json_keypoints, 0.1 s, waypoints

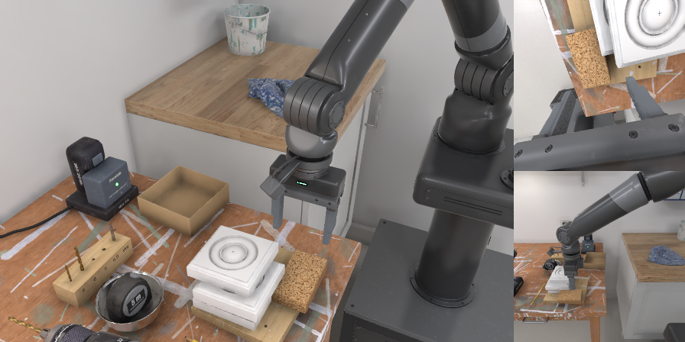R 280 597 127, 1 4 -100, 100 2 1, 77. Camera 97 1150 647, 36 -74 -57, -90 -43 0
{"arm": {"points": [278.8, 592.4, 247.4, 231.2, 595.8, 127.1, 327.9, 597.6, 127.8]}}

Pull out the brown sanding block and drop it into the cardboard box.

{"arm": {"points": [266.7, 586.1, 244.2, 218.6, 585.2, 124.1, 315.4, 588.0, 124.3]}}
